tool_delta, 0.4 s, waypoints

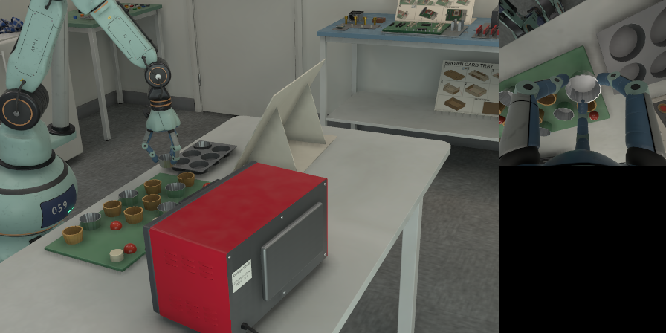R -274 694 1709, 1 100 0, 99 -1 17, 49, tips 0 -32 146, 29 16 146, -28 16 146. Base. Camera 1520, -2 40 92, 100 5 0

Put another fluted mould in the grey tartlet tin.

R607560500501500456485t500505498i493496498m507496498 B500500500
